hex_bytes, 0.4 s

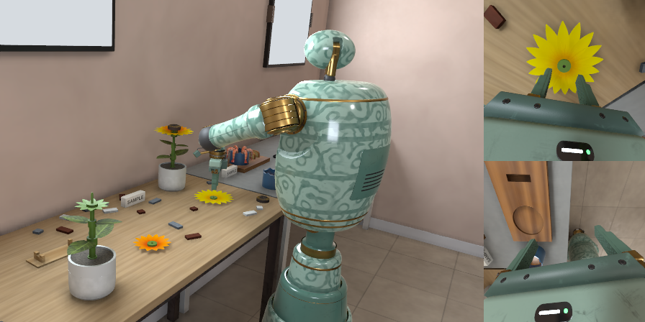R 421 522 2173, 0 100 0, 97 0 -26, 110. L -58 644 1848, 0 100 0, 7 0 100, 47. Base. Camera 1508, 2 28 96, 100 -9 0

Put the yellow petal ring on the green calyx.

8008008008008008000008027F987780080080091E800800800
